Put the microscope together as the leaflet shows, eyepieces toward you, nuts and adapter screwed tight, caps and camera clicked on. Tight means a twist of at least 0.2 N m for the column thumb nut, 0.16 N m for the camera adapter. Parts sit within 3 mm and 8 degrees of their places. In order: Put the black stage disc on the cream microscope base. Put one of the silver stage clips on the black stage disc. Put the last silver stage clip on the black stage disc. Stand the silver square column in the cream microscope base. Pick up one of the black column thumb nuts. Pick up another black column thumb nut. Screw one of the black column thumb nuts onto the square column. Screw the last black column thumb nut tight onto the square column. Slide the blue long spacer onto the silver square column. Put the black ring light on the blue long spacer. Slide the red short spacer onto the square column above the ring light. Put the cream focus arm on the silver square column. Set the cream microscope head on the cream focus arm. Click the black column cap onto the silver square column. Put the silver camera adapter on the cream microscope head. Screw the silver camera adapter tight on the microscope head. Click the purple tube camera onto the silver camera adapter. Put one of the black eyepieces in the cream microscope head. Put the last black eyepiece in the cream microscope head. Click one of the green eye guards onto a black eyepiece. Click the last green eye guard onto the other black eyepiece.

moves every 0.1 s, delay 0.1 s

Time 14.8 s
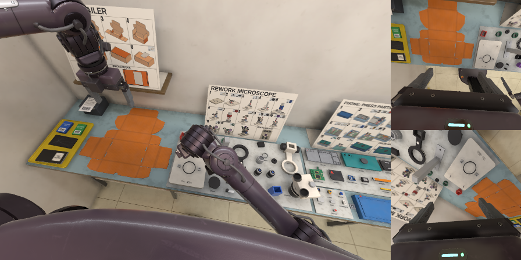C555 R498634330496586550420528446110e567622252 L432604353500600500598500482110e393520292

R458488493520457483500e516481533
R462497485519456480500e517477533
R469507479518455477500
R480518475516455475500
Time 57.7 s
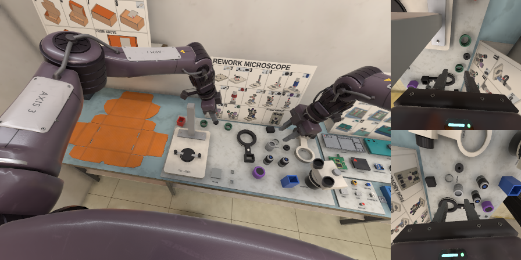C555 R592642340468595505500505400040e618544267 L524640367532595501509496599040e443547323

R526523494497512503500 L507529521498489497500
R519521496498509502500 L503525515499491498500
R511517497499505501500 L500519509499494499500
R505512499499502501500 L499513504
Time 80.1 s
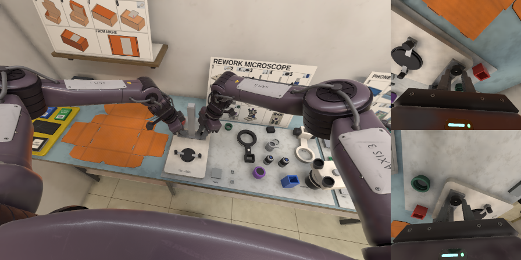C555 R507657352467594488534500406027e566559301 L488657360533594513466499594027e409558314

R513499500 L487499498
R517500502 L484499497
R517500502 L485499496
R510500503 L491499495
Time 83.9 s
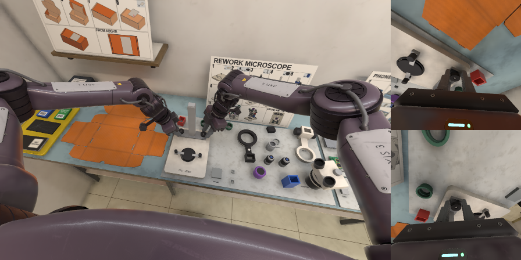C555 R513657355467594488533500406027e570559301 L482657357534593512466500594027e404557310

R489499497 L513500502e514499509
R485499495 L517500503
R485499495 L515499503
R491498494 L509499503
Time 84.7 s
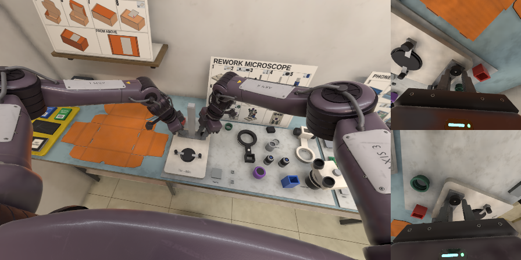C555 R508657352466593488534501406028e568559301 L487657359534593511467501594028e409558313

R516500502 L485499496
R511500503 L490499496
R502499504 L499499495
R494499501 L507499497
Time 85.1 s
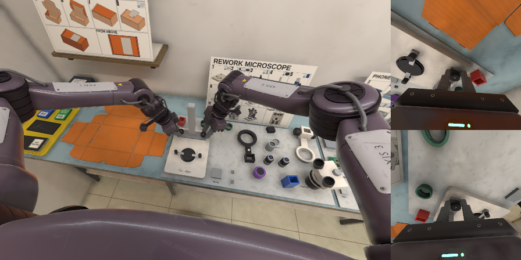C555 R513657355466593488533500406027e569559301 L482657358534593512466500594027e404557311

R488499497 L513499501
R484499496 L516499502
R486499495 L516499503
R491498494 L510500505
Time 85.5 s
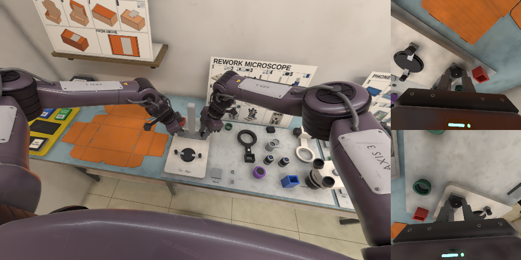C555 R509658353467594487534499406028e566560302 L486657359533594513466499594028e407558312

R499498494e503497500 L502500505
R507499496 L493499501
R513499500 L487499497
R517499502 L483499496
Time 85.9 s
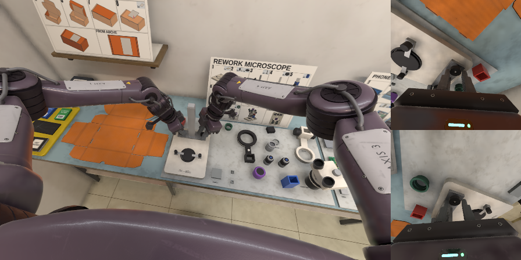C555 R508658352466593488534501406028e568559301 L487658359534593512467500594028e409558313

R517499502 L484499496
R512499504 L491499495
R505500505 L497499494
R494499501 L506499497
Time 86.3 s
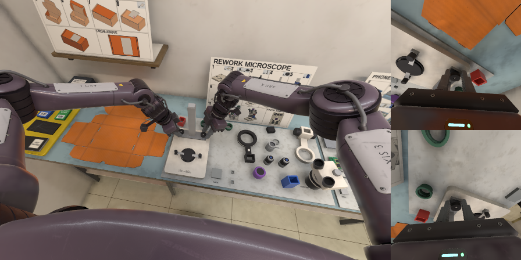C555 R513658355466593488533500406028e569559301 L482658358534593512466500594027e404558311

R490499497 L511499501e512499508
R490499497 L510499501
R494499499 L506499499
hold
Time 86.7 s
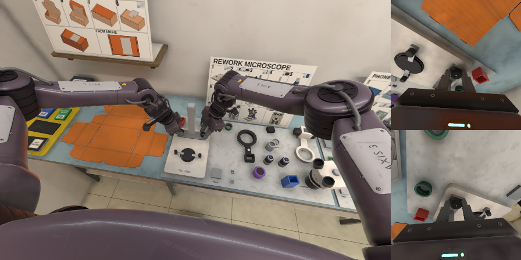C555 R511658354467594487534499406028e567559302 L485657358533594513466499594028e406557312

hold
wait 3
R499499499501500501489 L501499499500500500490
R500499497 L500499501
hold
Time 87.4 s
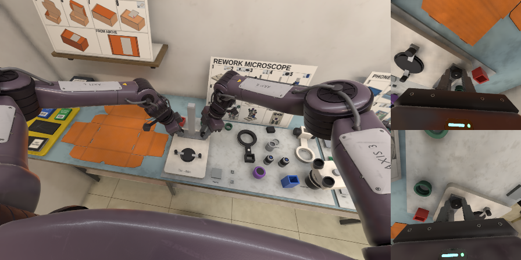C555 R510658354467594487534499406028e567559301 L485657358533594513466499594028e407557312

R500499498500502501500 L500499500500502500500
R500499499500510501500 L500499500500509500500
R500499499500520500500 L500499500500518500500
R501499499500530500500 L500499500500526500493
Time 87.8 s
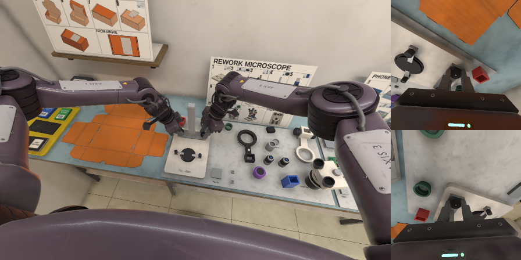C555 R510658354466593490527500404025e570560301 L485657359534594510472500596025e407557313

R501500499500536500500 L500500499500532500504
R501499499500539500504e524510491 L500500499501534500500e524492512
R501499499500540500500 L500500499501535500500
R501499499500540501500 L500500499501536500500
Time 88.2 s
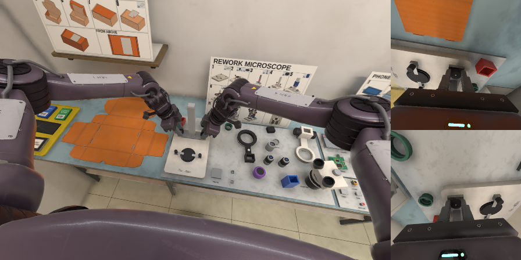C555 R510658354466594509476500403024e582564297 L485657359535593494516500599025e413554316

R501499499500540501500 L500500499501536500500
R501500499499540500490 L500499499501536501490
R501500499499539500500e491510501 L500499499501534501500e539501510
R501499499500533500500 L500499499501529500500
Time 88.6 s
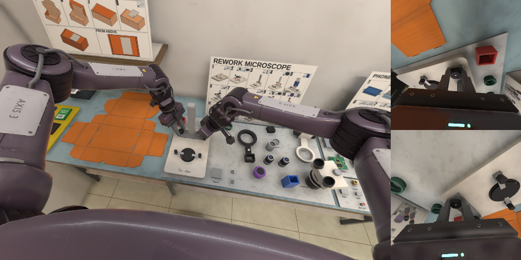C555 R510657354474593525431501428027e585570294 L485657359529593479559500581027e427551321

R501499499500525500500 L500499498501522499500e525504504
R501499499500514501500 L500499498501512500500
R501499499500505501500 L500499498500504500500
L500499498500502500504
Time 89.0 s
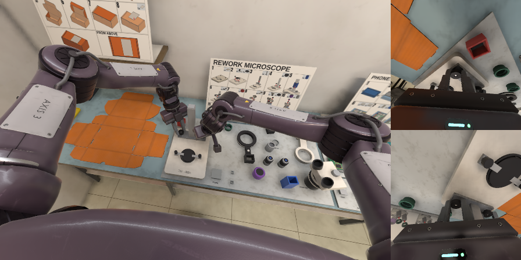C555 R510659353488593533407500464025e582573294 L485659358519593470585499552025e436553322

R501499499500502500504 L500499498500501500500
hold
hold
hold
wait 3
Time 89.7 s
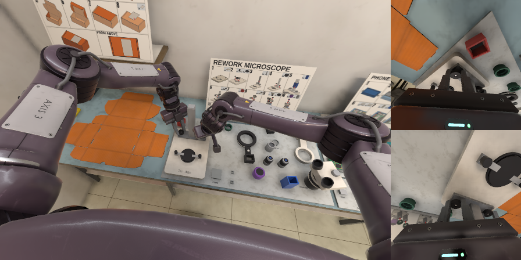C555 R510659354488593534406500466024e582574294 L485659358519593470586499551025e437553322

R501499499500501500514 L500499498500500500514
R501499499500501500511 L500499498500500500511
hold
hold
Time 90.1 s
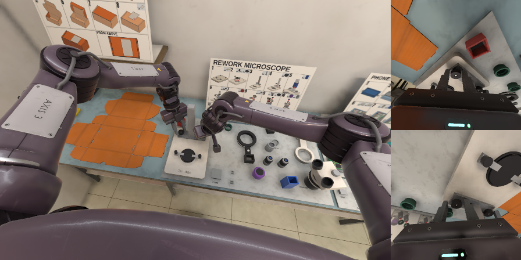C555 R511659354488593534406500467038e582574294 L485659358519593469586499551030e437553322

hold
hold
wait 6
L501500498
hold
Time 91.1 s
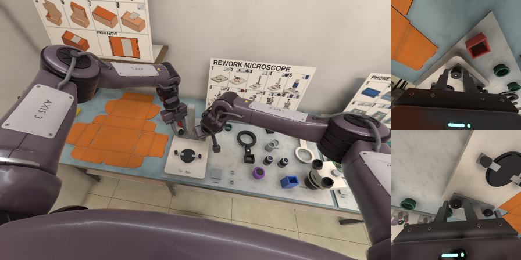C555 R510659354488593534406500467035e581574294 L485659358519593469586499551036e437553322

hold
hold
L500499498500486500500
L500499498500470500500
L499500498500457500500
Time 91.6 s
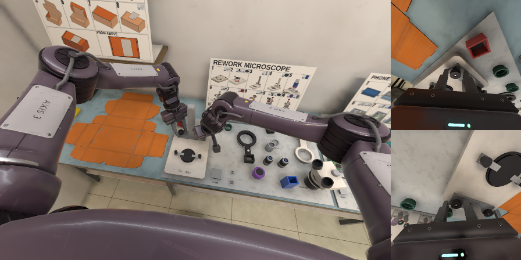C555 R510659354488593534406500467035e581574294 L485659358521593471581499558036e433554322

L500499499500449500500
L500498499500454500500e463512484
L501498500500465500500
L502499500500480500500
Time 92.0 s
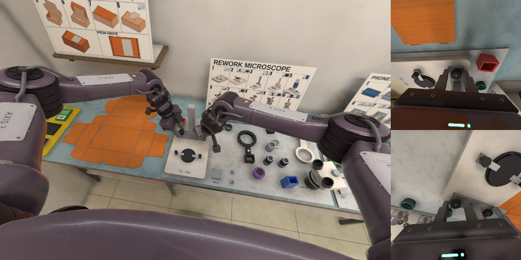C555 R511659354488593534406500467035e582574294 L485659358534593489532500595036e414560315

L501499499500493500500
L501499499
hold
R500499499
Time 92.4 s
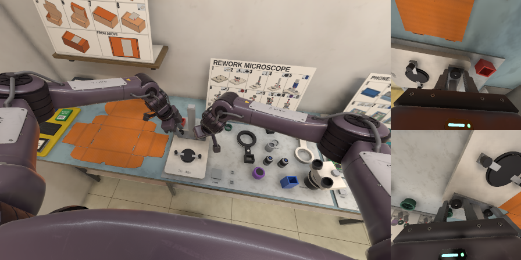C555 R511659354488593534406500467035e581574294 L485659359536593498507499600036e410561314

hold
R501499499500500500481 L500499499500500500481
hold
hold
hold
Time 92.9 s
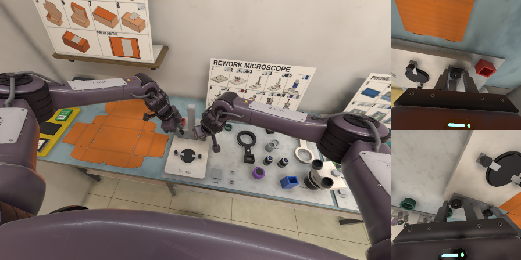C555 R511659354488593533406500467035e581574294 L485659359536593498507500600030e410561314

L501499499
hold
hold
hold
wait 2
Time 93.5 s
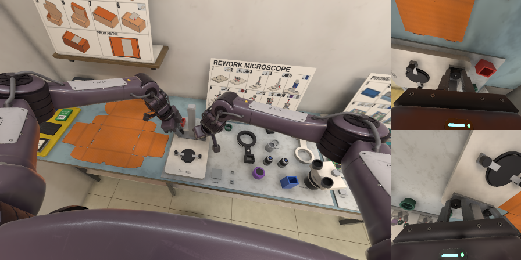C555 R511659354488593533406500467024e581574295 L485659359536593498507500600026e410561314

L501499499500506500500
L501499499500515500500
L501499498500525500500
L500499498501533500500
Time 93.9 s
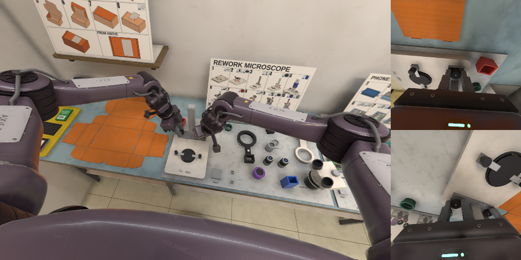C555 R511659354488594533406500467024e582574295 L485659358535593492523500597025e413561315

L500499498501538500500
L501499498501540501500e546486517
L501499498501537501500
L500499498501530500500
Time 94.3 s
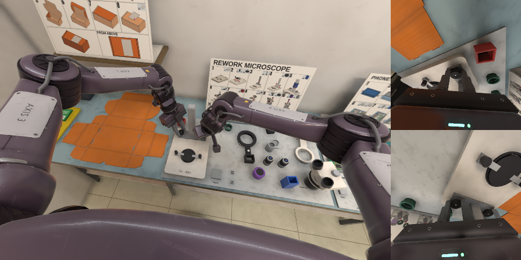C555 R510659354488594533406500467024e582574294 L485659358525593474571500570027e427556320

L500499499501520500500
L500499499501509500500
hold
hold
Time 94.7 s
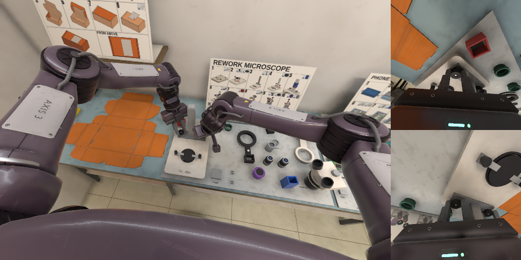C555 R510659354488594533406500466024e581574294 L485659358519593470586499551025e437554322

L500499499500500500500
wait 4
R501499499500500500514 L500499499500500500514
R501499499500500500511 L500499499500500500511
hold
hold
hold
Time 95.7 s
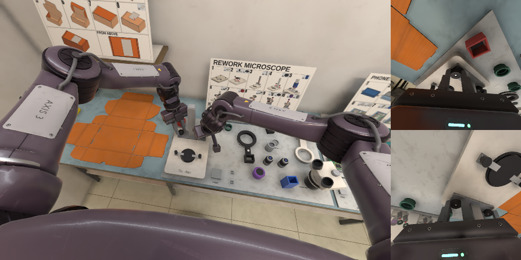C555 R511659354488594533406500466030e581574295 L485659358519593469586499551025e437554323

L500499498
hold
hold
hold
hold
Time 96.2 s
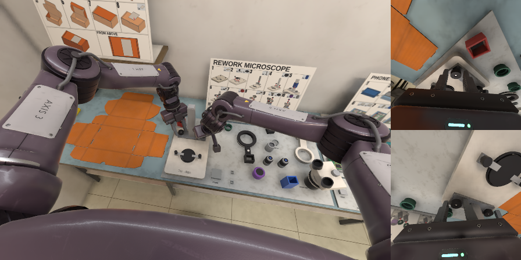C555 R511659354488594533406500466035e581574294 L485659358519593469586499551036e437554322

R500498499 L500498498
R500492499 L500491498
R502483498500500499500 L500481498
R510476492500497496500 L497469493502500501500
R521475486499493491500 L492459486503500502500
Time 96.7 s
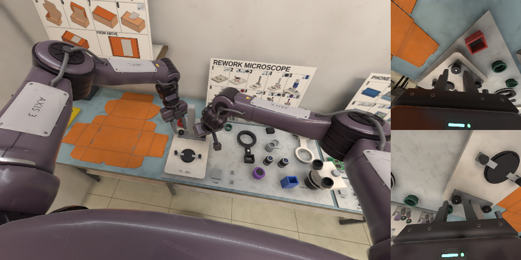C555 R511654353489594533406501466035e582572294 L485653358519593470586499551036e435551322

R534481478497488486500 L486454478504500503500
R544489471495484481500e510474501 L480452471505500504500
R549494468493483479500e507462503 L475454468506500504500
R550495468492483479500e504459503 L470458469506500504500
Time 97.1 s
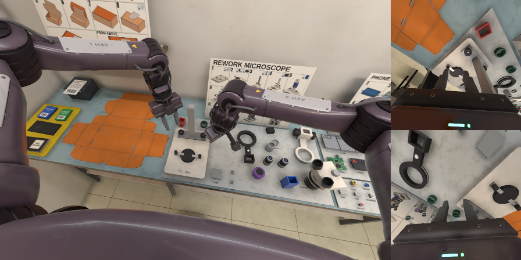C555 R527647343505596527417520447035e587563294 L477633348514596477586499551036e419538317

R550497467491483480500 L460468474506500505500
R550497468490483480500e495459501 L450478481506500505500e464489470
R551497468489483480500e486450502 L446482495506500505500e468492471
R551495468488484481500e489463499 L445483508506500505500e476496476
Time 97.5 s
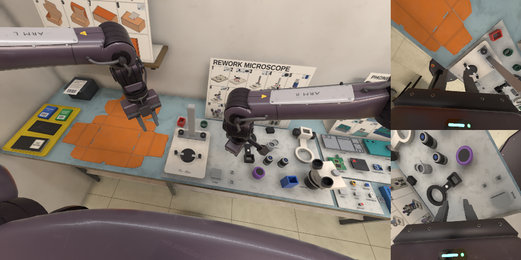C555 R549646329528594519443532424035e588546295 L458620339508599488586499551036e399530304

R550496467486484482500e494480498 L453481517506500505500
R550496468485484482500e492482499 L463478522505500504500
R550496469485485483500e491486500 L472479521504500504500
R548495470485486483500e493493501 L478483517503500503500
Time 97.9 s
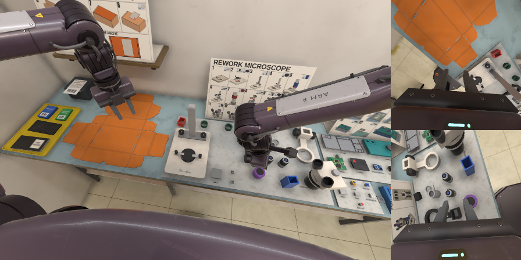C555 R568644316547588510469527409035e586533294 L441612347503600496586499551036e391528295

R543497471485488485500e488494503 L484487512503500502500
R537499475486490487500e487495504 L489491508502500502500
R530502480489492490500e493505504 L495494504
R523505484491494493500e502514503
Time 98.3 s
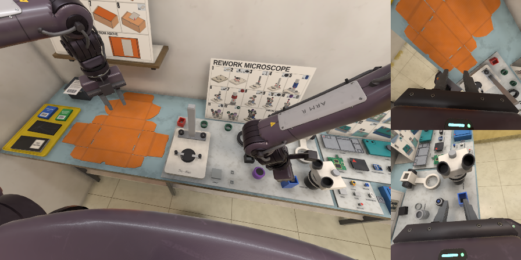C555 R588643303566575501493508401035e582530295 L432607353500600500586500551036e390527293

R516508489494496495500e505518503
R509510494497498497500e504517503
R504506497e503510501
hold
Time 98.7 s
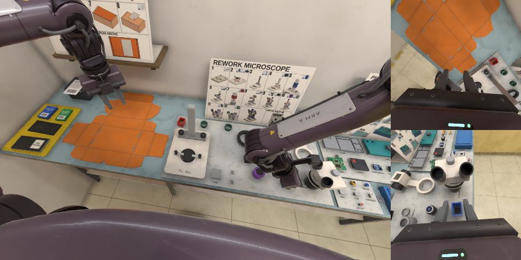C555 R594647299571571499499500400035e583536296 L432606353500600500586500551036e390526293

hold
hold
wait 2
R500501499
R500501500 L501500499
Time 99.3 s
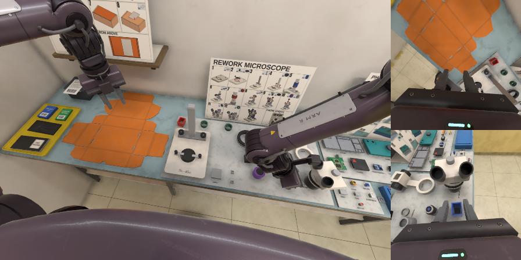C555 R594646299571571499499500400035e584536296 L432606353500600500586500551036e391526293

hold
L501499499
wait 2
R501499499500500500509
hold
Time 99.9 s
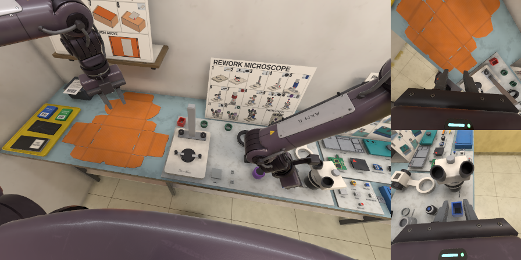C555 R594647299571571499499500400035e583536296 L432606354500600500586500551036e391526294

hold
hold
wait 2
R500503498
R500507498
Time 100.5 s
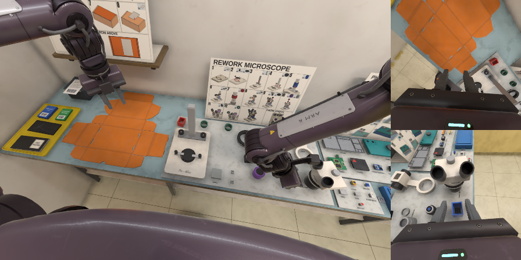C555 R594647299571571499499500400044e584536296 L432606354500600500586500551036e391526294

R501513499
R501519499e501519503
R501518499e503519502
R501513499
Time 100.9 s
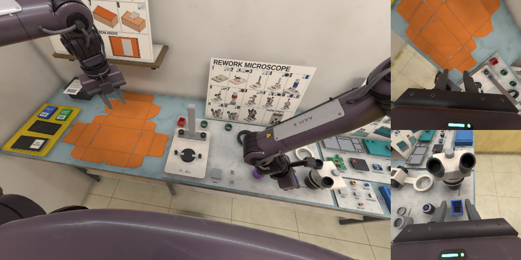C555 R594652299571571499498500400044e583542297 L432606354500600500586500551036e391526294

R500508499
hold
hold
hold
